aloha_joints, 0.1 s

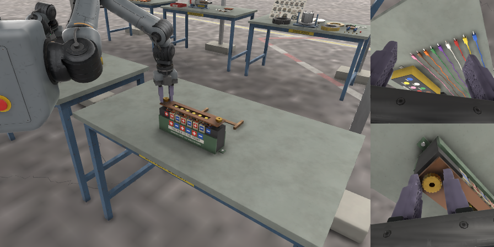R joints 121 -2 110 126 57 14 -39, 285 -512 147, 0 0 -100, 12 -99 0, 32. L joints 60 -16 -22 66 3 -109 27, 674 -11 268, 36 2 -93, -6 100 0, 94. Torso joints 366. Base. Camera -768 -415 660, 84 -15 -52, -17 -99 1
[1.052, -0.279, -0.380, 1.155, 0.057, -1.898, 0.463, 1.00, 2.110, -0.036, 1.927, 2.195, 0.990, 0.253, -0.686, 0.35, 0.366, 0.000, 0.000, 0.000]

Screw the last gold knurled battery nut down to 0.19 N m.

[1.051, -0.279, -0.380, 1.155, 0.057, -1.898, 0.463, 1.00, 2.064, -0.049, 1.891, 2.190, 1.049, 0.236, -1.119, 0.35, 0.365, 0.000, 0.000, 0.000]
